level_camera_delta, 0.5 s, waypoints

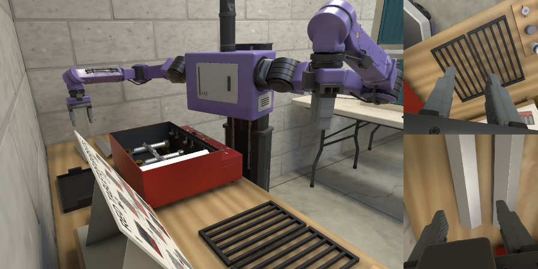R -576 346 1223, 0 100 -1, 77 0 64, 66. L 268 189 604, -1 100 0, -8 0 -100, 40. Base. Camera 505, -1 33 94, 100 4 0

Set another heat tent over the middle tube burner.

R474573522501509501500 L500500500
